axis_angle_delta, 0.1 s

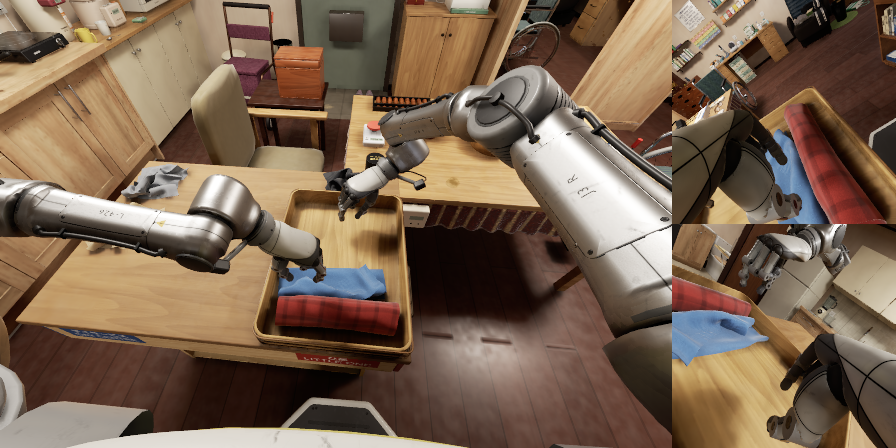R 631 -1 62, -14 27 -95, -45 84 31, 21, tips 14 25 134, 16 77 135, 7 46 80, -11 43 71. L 402 94 122, 0 -1 -100, -5 100 -1, 24, tips 14 -23 134, 17 -79 135, 7 -47 80, -11 -43 71. Base. Camera 133 7 638, 63 4 -78, 7 -100 0

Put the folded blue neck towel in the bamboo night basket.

right position: 0.0 0.0 0.0; gripper: 2.1; thumb: 0.0 0.0 0.0; index: 0.0 0.0 0.0; middle: 0.0 0.0 0.0; ring: 0.0 0.0 0.0
left position: 0.4 0.2 0.8; rotation: -0.11 0.98 -0.15 0.1; thumb: 0.0 0.1 0.0; index: 0.0 0.0 0.0; middle: 0.0 0.0 -0.1; ring: 0.0 0.0 0.0
base: 0.0 0.0 0.0
